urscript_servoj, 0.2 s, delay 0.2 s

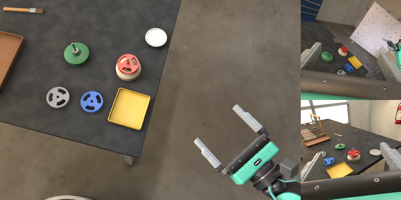R joints 22 33 8 102 -75 72 -56, 614 -297 283, 44 90 -7, 90 -43 11, 110. L joints 4 40 45 110 -70 81 -17, 482 491 349, 69 -72 -7, -64 -65 40, 110. Torso joints 635. Camera 402 -192 856, 33 10 -94, 42 -91 5
servoj([0.3794, 0.5838, 0.1402, 1.7808, -1.3112, 1.2501, -0.9837]) # right
rq_move(0) # right
servoj([0.0710, 0.7047, 0.7913, 1.9254, -1.2163, 1.4062, -0.2899]) # left
rq_move(0) # left
set_torso([0.635])

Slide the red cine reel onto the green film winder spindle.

servoj([0.4245, 0.5457, -0.0362, 1.7930, -1.5089, 1.1425, -0.8774]) # right
servoj([0.0716, 0.7055, 0.7901, 1.9251, -1.2159, 1.4062, -0.2893]) # left
